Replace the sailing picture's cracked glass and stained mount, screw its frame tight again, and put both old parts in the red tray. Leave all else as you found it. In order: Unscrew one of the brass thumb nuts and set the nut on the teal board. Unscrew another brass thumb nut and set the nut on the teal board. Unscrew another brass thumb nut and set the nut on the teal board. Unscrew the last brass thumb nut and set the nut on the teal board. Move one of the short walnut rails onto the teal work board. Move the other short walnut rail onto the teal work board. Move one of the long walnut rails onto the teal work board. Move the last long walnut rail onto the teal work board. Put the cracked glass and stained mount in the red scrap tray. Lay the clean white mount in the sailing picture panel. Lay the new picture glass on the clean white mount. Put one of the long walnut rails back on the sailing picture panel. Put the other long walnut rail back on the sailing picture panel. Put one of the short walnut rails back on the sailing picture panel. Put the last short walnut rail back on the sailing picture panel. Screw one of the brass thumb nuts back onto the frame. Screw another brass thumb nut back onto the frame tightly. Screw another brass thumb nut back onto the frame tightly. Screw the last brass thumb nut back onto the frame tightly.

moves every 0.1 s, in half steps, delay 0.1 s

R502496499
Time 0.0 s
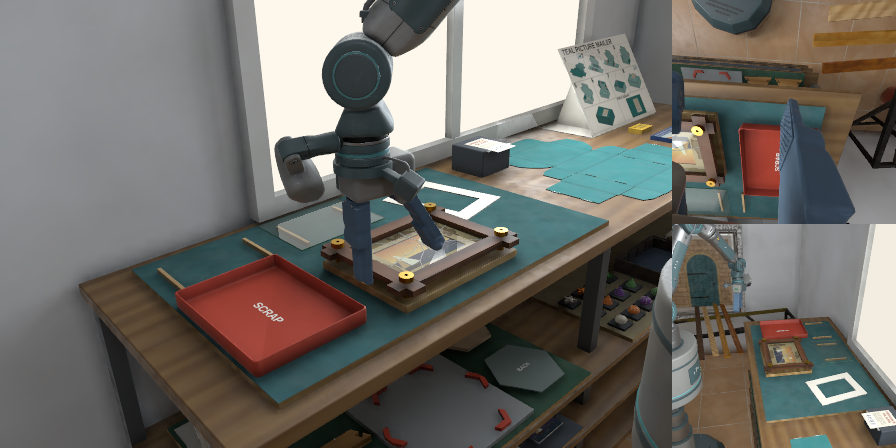C524 R503592413500600500409500458090e575467404

R515492508501502502500
R537486522
R558478539504504503500
R572474550504506503500
R579472553504506505500
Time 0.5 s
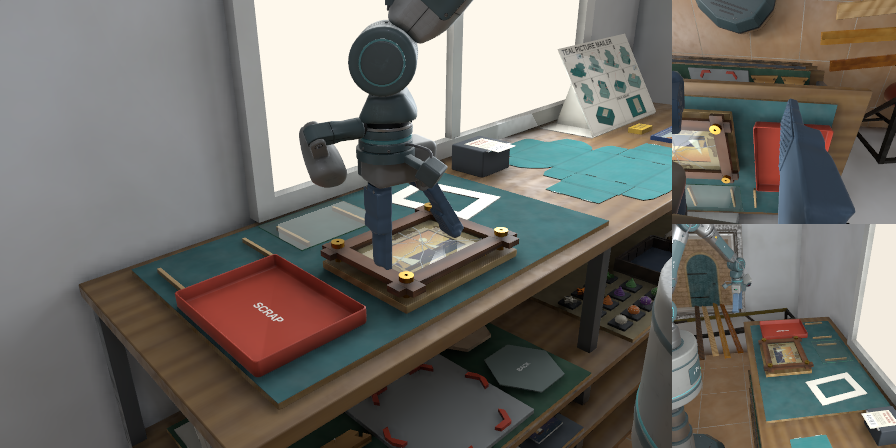C524 R512589420498600501408499460090e581463405

R581472554506506504500
R581472554505506502500
R581472554505506502500
R582470556505508502500
R582470556505508502500
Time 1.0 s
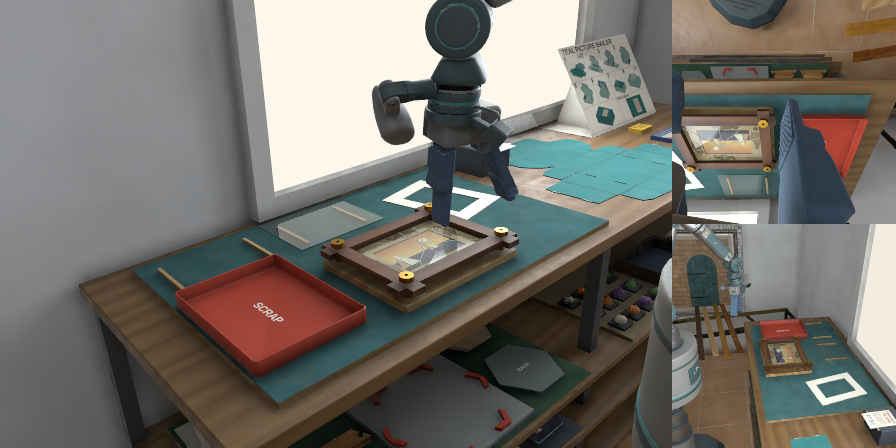C524 R533582435494600505406496465090e600456407

R582472556505506502500
R582472556505506502500
R582470556505506502500
R582470556505506502500
R582472556505508502500
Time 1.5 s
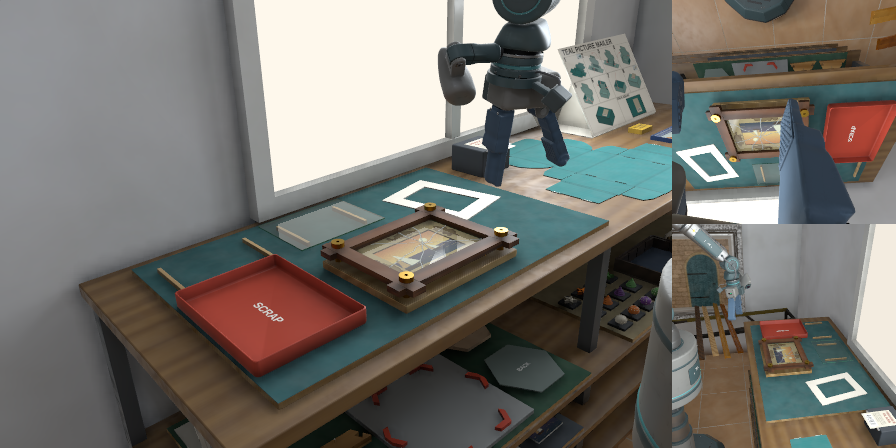C524 R554575450491599509405494471090e619452403

R582472556505508502500
R572474550505506502500
R558478539505504502500
R536486525
R516494510
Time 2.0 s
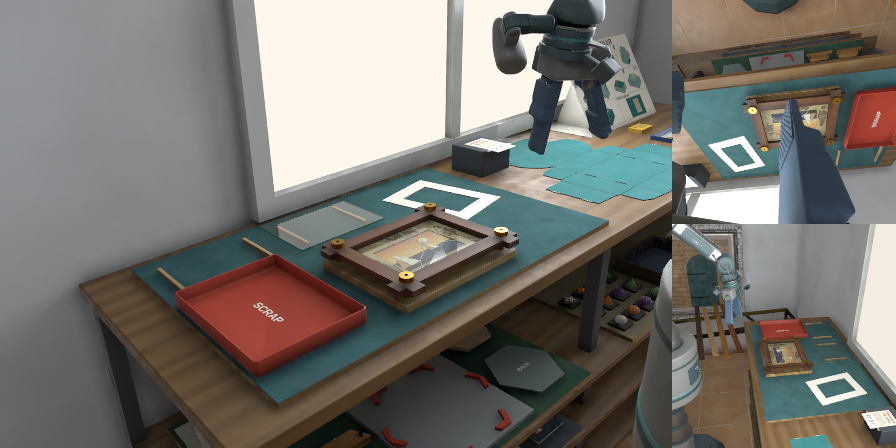C524 R573569463488598513403492476090e629451396

hold
hold
R501498497502502499500
hold
B501501500
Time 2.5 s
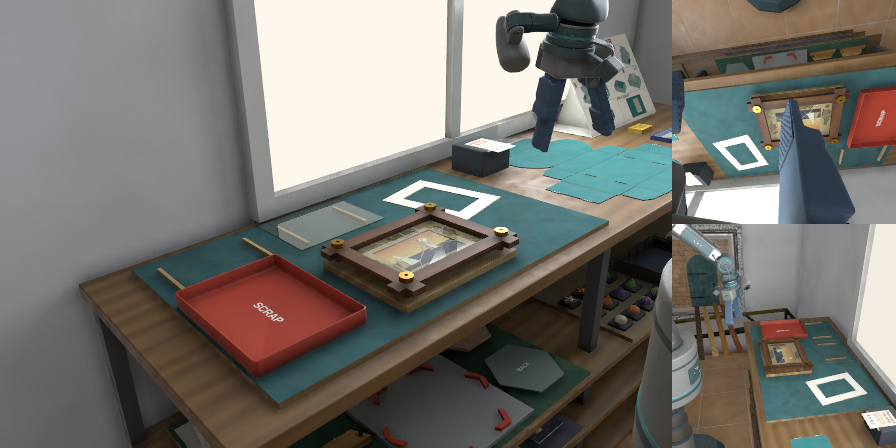C524 R573569463489598514403493476090e630451396

B509504500
B522510500
B535517500
B544522500
R495500503 B550524501
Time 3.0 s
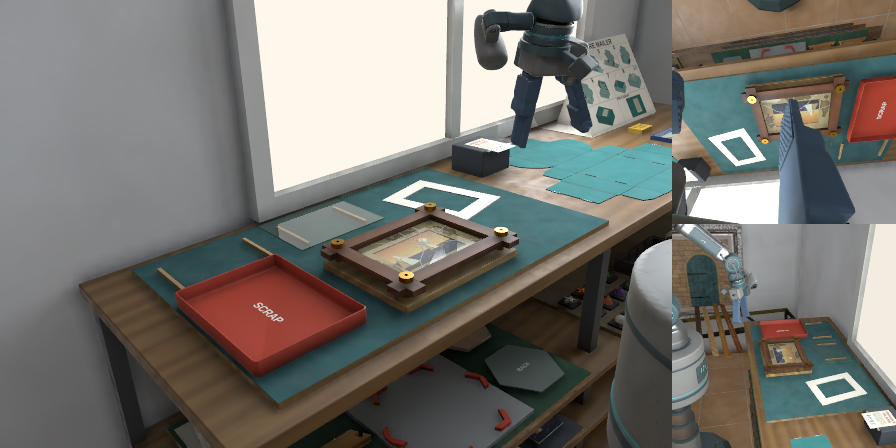C524 R565569471489598514403492476090e622451402

B550524501
B545522500
B535517500
B523511500
hold
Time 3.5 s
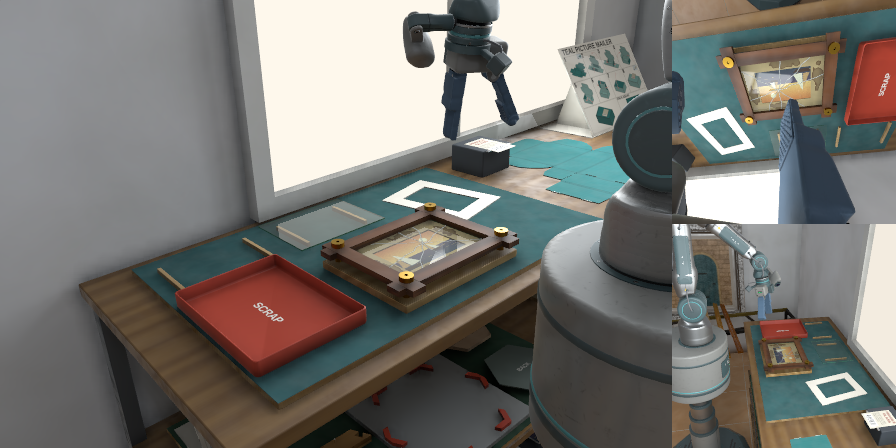C524 R542569488490598514403493476090e600451420

hold
B500500500
R501504502
R495520504e494518507
R498534501e499536503
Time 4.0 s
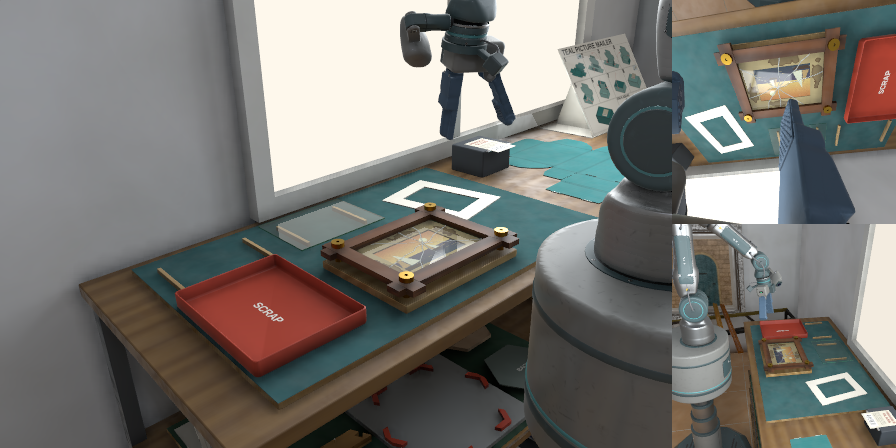C524 R543570488489598514403493476090e599451421

R503536496e503544496
R503528496e503536496
R501514497e500520500
hold
R502498499
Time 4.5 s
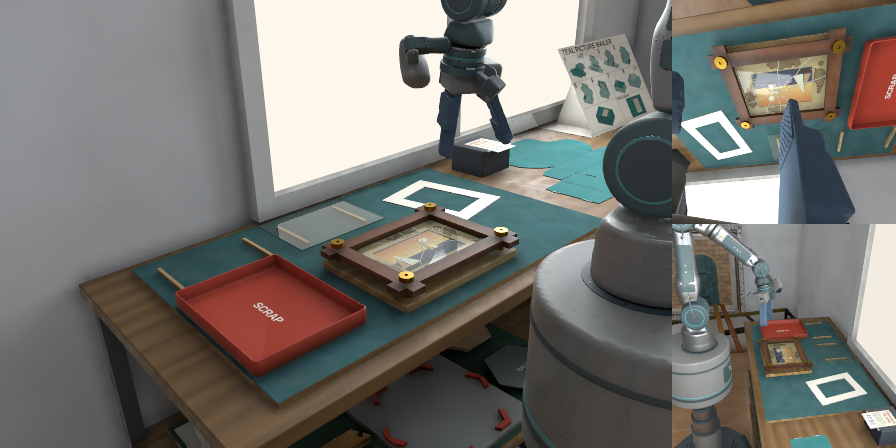C524 R542577488489598514403493476090e599460420

hold
hold
R495504509495520504460
R490508520490544511460
R484512532485560516460
R485514538484570517460
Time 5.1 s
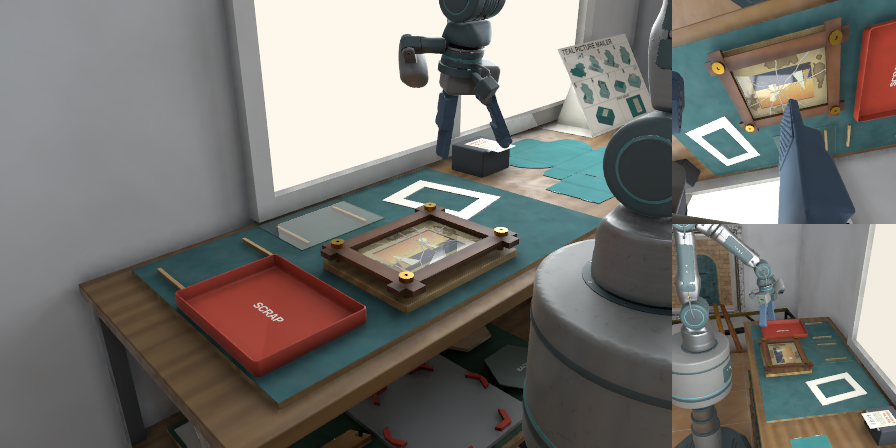C524 R541579490487598512401488492088e597459423

R486516544482578518465
R486518551481584520500
R487520557481586520500
R491520560480586518500
R496520562477586517500
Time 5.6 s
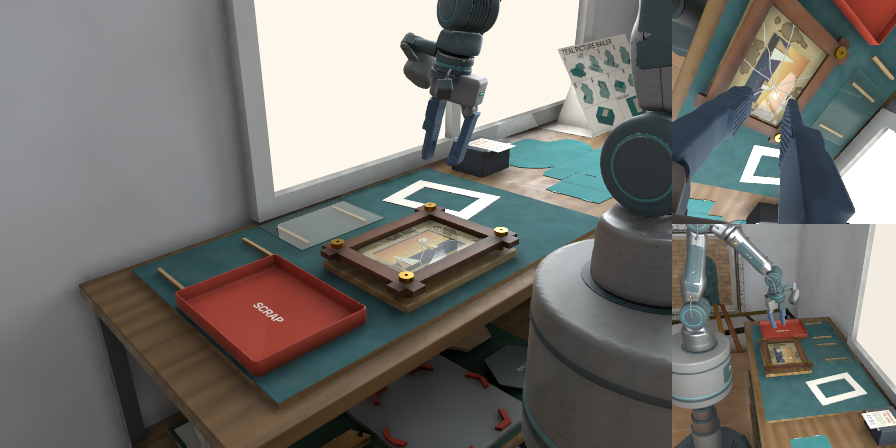C524 R537584504477597507426478563034e589461437

R500522564477586517500
R504524569479584517500
R508526569477584517500
R514526571478586519500
R519526573477586517500
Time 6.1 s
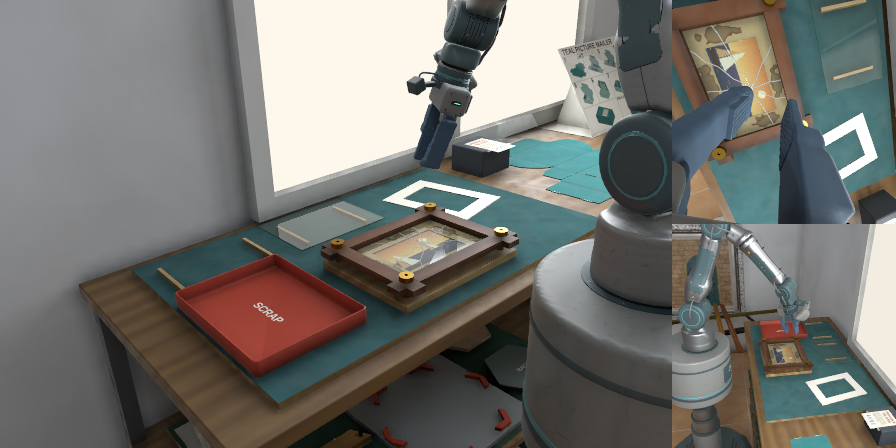C524 R537590522467594508499492600034e585466454

R524528573475584518500
R528532573475584518500
R534532572476586520500
R539532572476586520500
R545534572475584521500
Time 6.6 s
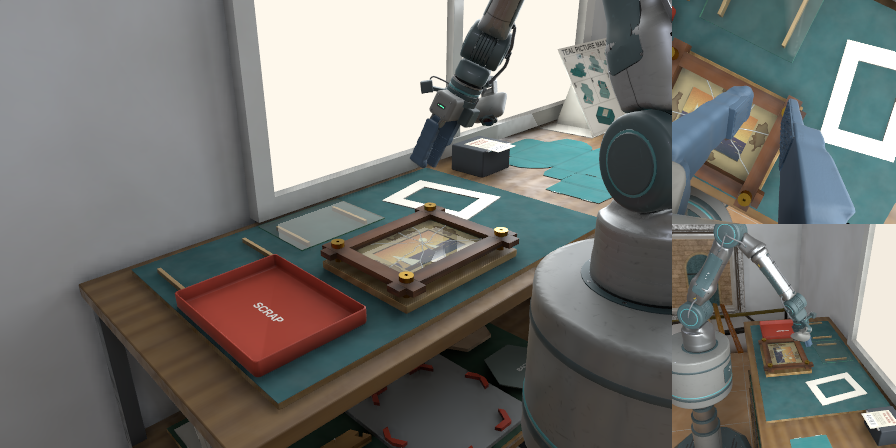C524 R543599543459590515571520568034e586473470

R550538572475584521500
R555540569475584523500
R560540565475582523500
R561538559477578522500
R559538554481572520500
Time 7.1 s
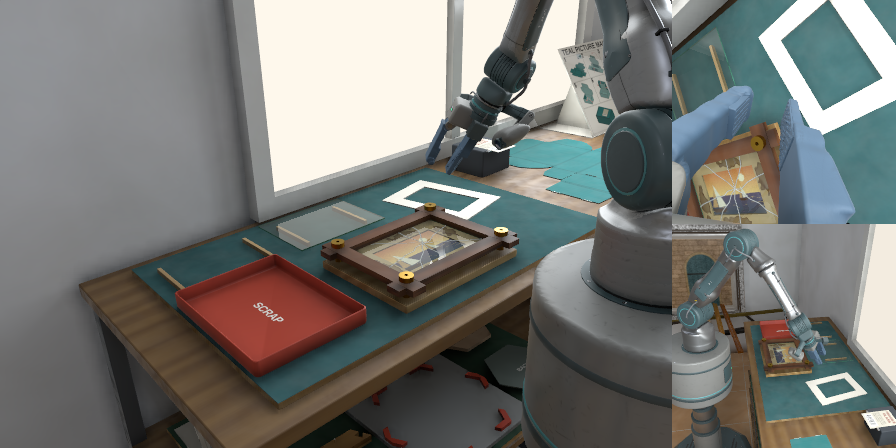C524 R557610563457586526588546492034e592482485

R553540541484562517500
R544544532486550513500
R526546517493528508500
R506546504
R498540496
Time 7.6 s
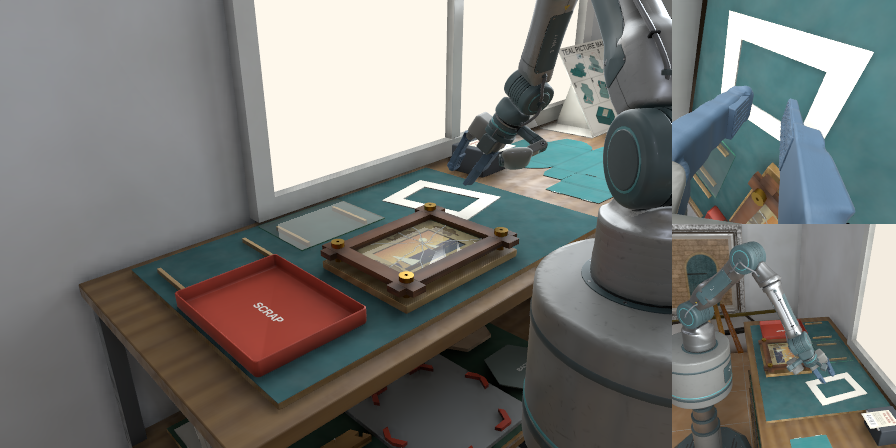C524 R570622574460585534564553444034e597491496

R497528495
R500512496
R500502496500500500500
hold
hold
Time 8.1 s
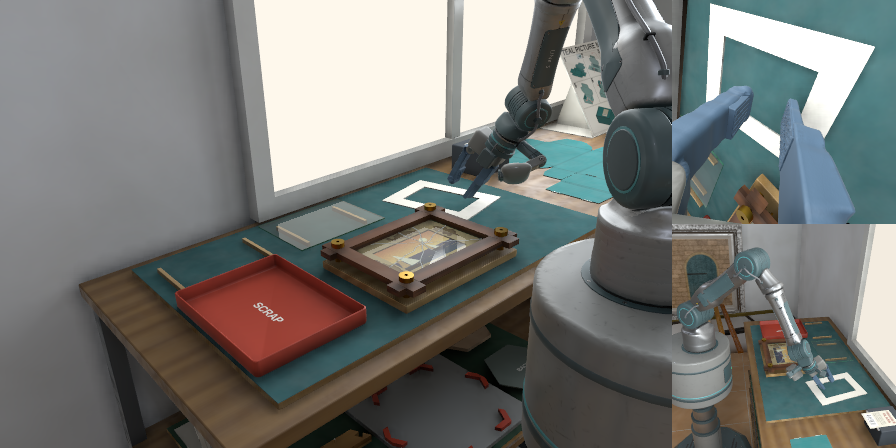C524 R570629574460585535564553444034e597496499

hold
hold
R498496496
R497494495
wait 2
R499498498
hold
R497506499
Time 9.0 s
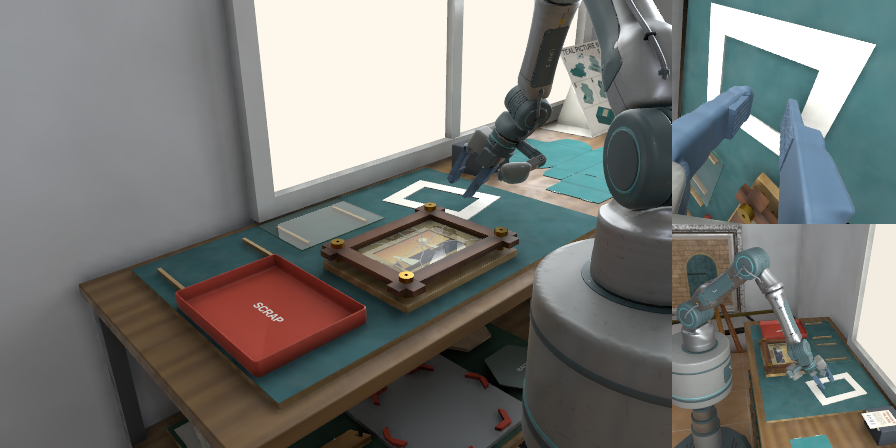C524 R570629574460585535564553444034e597495499

R494520501
R495526503
R496520500502500499500
R500510496
R503502492
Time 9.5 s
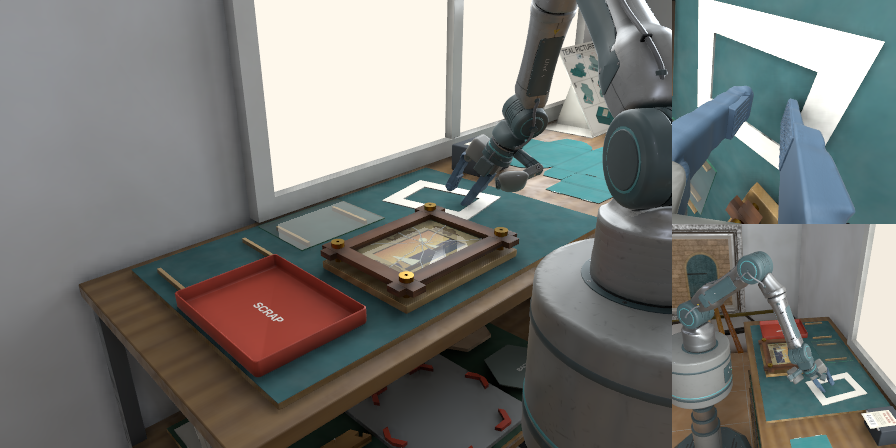C524 R569634574460585535564553444034e596499502

R515498484
R529498473
R539498461
R544498457
R544498457
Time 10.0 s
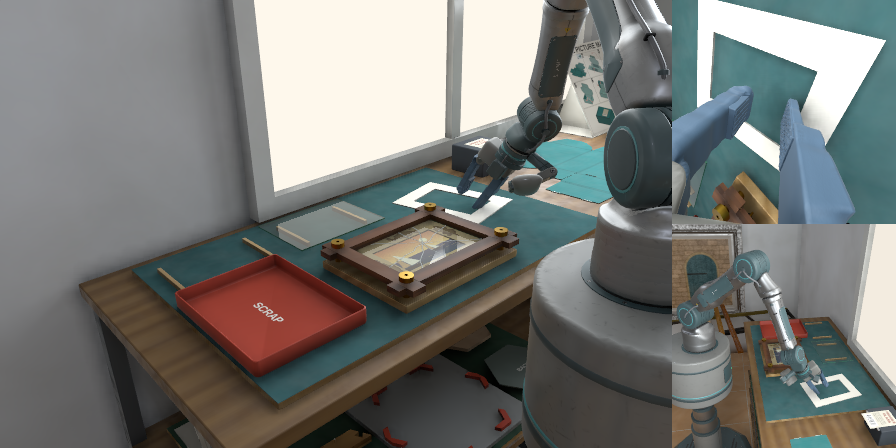C524 R576634568460585535564553444034e600497501

R545498459
R544498457
R545500454
R544500457
R545500459
